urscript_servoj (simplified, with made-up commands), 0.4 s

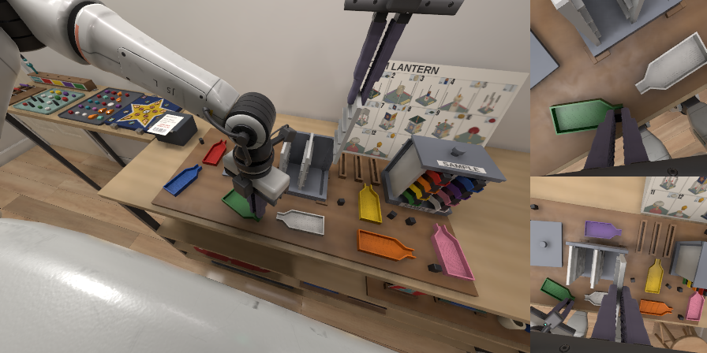R joints 130 6 -114 60 -47 96 46, 503 -42 1100, 0 0 -100, 3 -100 0, 7. L joints 117 29 -120 124 -78 64 64, 343 108 858, 0 0 -100, -37 -93 0, 11. Torso joints 299. Base. Camera 142 23 1262, 60 19 -78, 31 -95 0
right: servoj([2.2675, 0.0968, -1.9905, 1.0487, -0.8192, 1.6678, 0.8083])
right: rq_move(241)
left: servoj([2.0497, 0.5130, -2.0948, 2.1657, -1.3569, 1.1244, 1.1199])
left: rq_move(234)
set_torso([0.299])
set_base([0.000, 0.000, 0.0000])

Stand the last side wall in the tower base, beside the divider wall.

right: servoj([2.2590, 0.1045, -1.9930, 1.0731, -0.8258, 1.6480, 0.8169])
right: rq_move(255)
left: rq_move(255)
set_base([0.000, 0.000, -0.0003])
